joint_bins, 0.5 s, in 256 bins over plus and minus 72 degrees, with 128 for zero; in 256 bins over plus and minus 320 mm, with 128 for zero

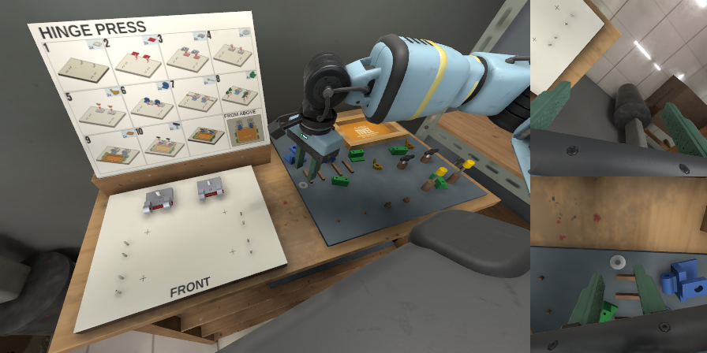R joints 132 56 -99 116 -83 88 -39, 462 -263 71, 0 1 -100, 99 14 0, 36. L joints 154 63 -93 116 -63 107 -98, 399 307 242, -1 0 -100, -42 91 0, 110. Torso joints 367. Base. Head -25 48. Camera 199 -34 417, 61 -28 -74, -42 -91 0

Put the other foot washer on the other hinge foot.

126 129 127 129 126 126 130 84 128 128 128 128 128 128 128 255 128 128 128 128 128 128
